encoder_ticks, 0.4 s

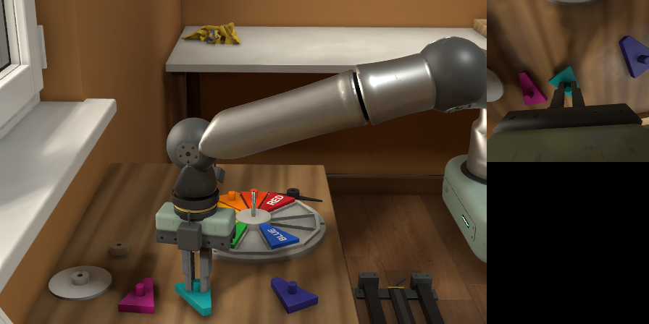R joints -61 72 -64 78 65 70 93, 592 291 37, 0 0 -100, -98 19 0, 13. Torso joints 495. Base. Camera 500 1226 603, 2 -93 -37, -100 -3 0
1353,2865,1321,2931,2789,2846,3108,13,495,0,0,2048

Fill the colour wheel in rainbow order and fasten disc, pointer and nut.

1347,2793,1338,3026,2744,2809,2677,0,495,0,0,2048
